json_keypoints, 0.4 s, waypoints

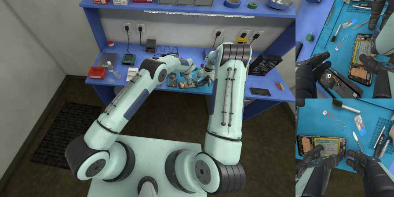R 710 -352 42, 6 1 -100, 20 -98 0, 9, tips 0 -16 177, 15 15 178, -15 15 178. L 757 -244 50, 45 -22 -87, -83 -46 -32, 85, tips 0 54 177, 15 -53 178, -15 -53 178. Camera 37 8 828, 52 6 -85, 11 -99 0
{"right": {"points": [702.8, -354.0, 161.4, 706.8, -338.3, 41.6, 712.5, -366.3, 41.5], "thumb": [0.0, -16.1, 176.7], "index": [15.2, 15.0, 178.3], "middle": [-15.2, 15.0, 178.3]}, "left": {"points": [702.5, -217.7, 153.8, 713.3, -267.7, 33.3, 800.2, -219.7, 66.7], "thumb": [0.0, 54.4, 176.6], "index": [15.2, -52.8, 177.9], "middle": [-15.2, -52.8, 177.9]}}

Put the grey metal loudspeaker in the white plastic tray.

{"right": {"points": [703.1, -354.5, 149.6, 707.3, -338.8, 29.8, 713.0, -366.6, 29.8], "thumb": [0.0, -16.2, 176.7], "index": [15.2, 15.5, 177.9], "middle": [-15.2, 15.5, 177.9]}, "left": {"points": [702.1, -218.6, 149.5, 712.5, -268.4, 28.2, 801.4, -219.3, 63.3], "thumb": [0.0, 56.9, 176.8], "index": [15.2, -52.4, 178.3], "middle": [-15.2, -52.4, 178.3]}}
